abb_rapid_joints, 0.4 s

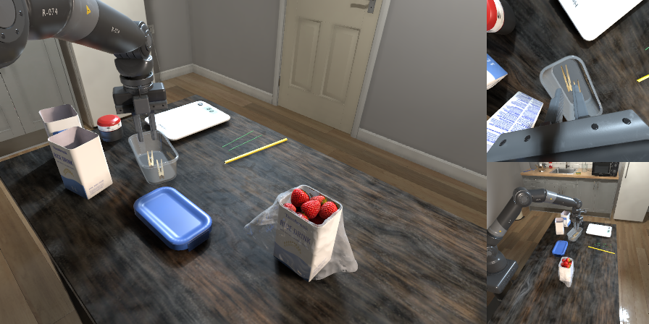R joints 48 41 -2 72 1 66 -22, 502 -521 82, 0 0 -100, -47 -89 0, 19. Camera -142 -191 483, 57 -59 -57, -71 -70 2
MoveAbsJ [47.6,41.3,-2.3,72.4,1.5,66.1,-22.2], vmax, fine, tool0;
g_MoveTo 18.9;

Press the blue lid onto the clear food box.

MoveAbsJ [52.4,30.2,-0.6,89.7,0.1,60.1,-35.8], vmax, fine, tool0;
g_MoveTo 70.3;
